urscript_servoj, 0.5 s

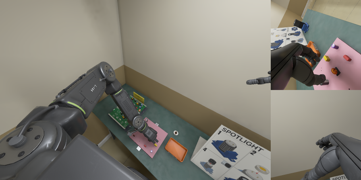R joints 142 62 -113 134 -110 68 -45, 481 -164 581, 46 57 -68, 77 -64 -1, 81, tips 13 -10 103, 18 89 104, 3 90 105, -11 90 102, -24 88 86. L joints 83 27 -146 107 138 13 -96, 364 58 81, 31 -9 -95, 24 97 -1, 32, tips 13 -17 104, 20 -61 105, 5 -62 105, -8 -34 55, -18 -33 50. Torso joints 906. Base. Camera 125 37 757, 60 34 -73, 49 -87 0
servoj([2.4782, 1.0779, -1.9768, 2.3433, -1.9272, 1.1906, -0.7888]) # right
rq_move(0) # right
set_thumb([0.013, -0.010, 0.103]) # right
set_index([0.018, 0.089, 0.104]) # right
set_middle([0.003, 0.090, 0.105]) # right
set_ring([-0.011, 0.090, 0.102]) # right
set_little([-0.024, 0.088, 0.086]) # right
servoj([1.4567, 0.4704, -2.5481, 1.8666, 2.4027, 0.2234, -1.6741]) # left
rq_move(154) # left
set_thumb([0.013, -0.017, 0.104]) # left
set_index([0.020, -0.061, 0.105]) # left
set_middle([0.005, -0.062, 0.105]) # left
set_ring([-0.008, -0.034, 0.055]) # left
set_little([-0.018, -0.033, 0.050]) # left
set_torso([0.906])
set_base([0.000, 0.000, 0.0000])

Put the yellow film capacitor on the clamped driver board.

servoj([2.4780, 1.0801, -1.9772, 2.3445, -1.9281, 1.1888, -0.7895]) # right
servoj([1.3463, 0.3034, -2.5309, 1.7705, 2.5951, 0.3582, -1.7898]) # left
rq_move(152) # left
set_thumb([0.013, -0.018, 0.104]) # left
set_index([0.020, -0.062, 0.105]) # left
set_middle([0.005, -0.061, 0.105]) # left
set_base([0.000, 0.000, -0.0001])
